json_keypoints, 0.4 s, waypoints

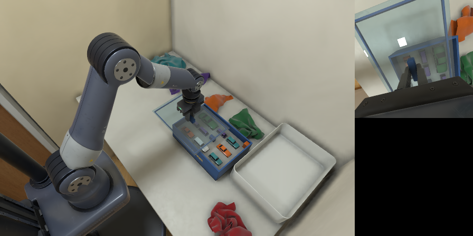R 549 11 947, 2 1 -100, 100 0 2, 18. Base. Camera 150 -399 1690, 38 47 -80, 78 -63 -1
{"arm": {"points": [547.2, 9.7, 1067.0, 530.6, 10.8, 946.7, 568.3, 10.9, 947.4]}, "base": [0.0, 0.0, 0.000]}

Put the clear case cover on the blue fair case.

{"arm": {"points": [581.3, -78.0, 1064.6, 573.7, -76.5, 944.4, 594.1, -76.5, 944.9]}, "base": [0.0, 0.1, 0.000]}
